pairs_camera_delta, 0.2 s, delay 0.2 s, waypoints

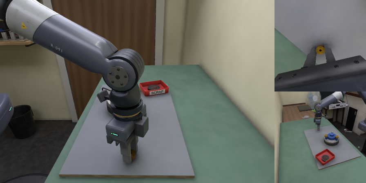R -17 156 437, 4 89 46, 42 -43 80, 27. Camera 365, -3 -89 -46

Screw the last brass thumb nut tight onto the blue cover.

position x=+0 y=-4 z=-2 rotation rx=-0.1 ry=+0.3 rz=-0.1 grip=-15
